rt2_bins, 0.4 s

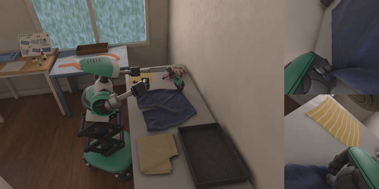R 429 210 18, 0 -1 -100, 9 100 -1, 0, tips 15 42 122, 21 57 125, 4 58 125, -13 52 122, -27 54 109. L 771 161 16, 24 2 -97, -46 88 -10, 0, tips 17 -47 119, 21 -61 124, 4 -60 124, -13 -57 121, -27 -59 110. Base. Camera 289 -1300 1173, 6 78 -62, 99 -12 -6

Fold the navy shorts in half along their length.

0 128 131 150 128 128 128 255 128 128 128 128 128 128 128 128 128 128 128 128 128 128 128 126 124 148 128 128 128 255 127 136 133 128 124 130 128 126 129 128 128 128 128 128 128 128 128 128
